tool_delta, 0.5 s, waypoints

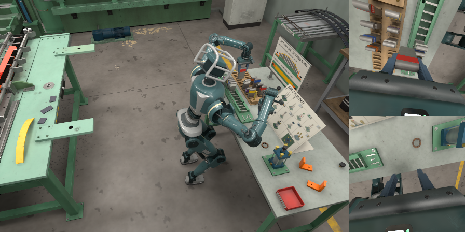R 561 1137 1045, -1 100 -1, 22 0 -98, 54. L 539 1145 1567, 1 100 1, -98 1 -21, 50. Base. Camera 2229, -1 73 68, 100 1 0

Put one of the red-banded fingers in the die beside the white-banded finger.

R500500500501501500500 L541557511498499500490 B500500500
